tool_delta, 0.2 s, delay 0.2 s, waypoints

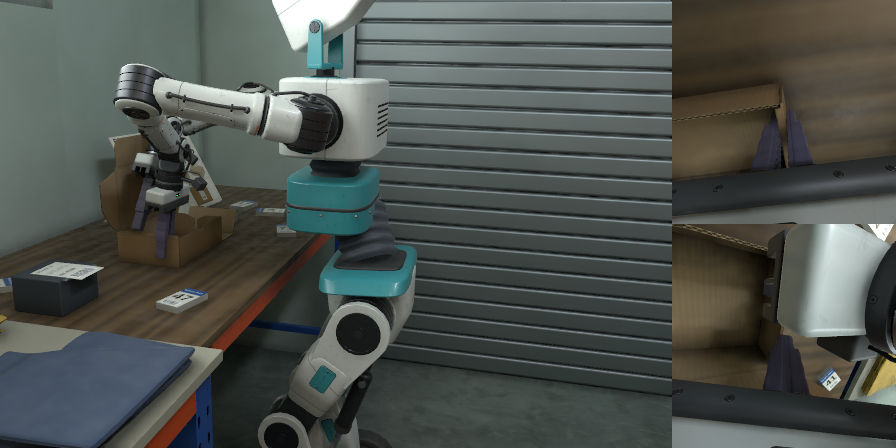R -476 385 1427, -19 88 -44, -17 -47 -87, 0. L -413 446 1407, -14 99 3, -24 0 -97, 9. Base. Camera 483, 1 25 97, 100 -3 0

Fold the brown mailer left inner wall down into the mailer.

R504475529501501500500 L505499518501501500499 B500500500
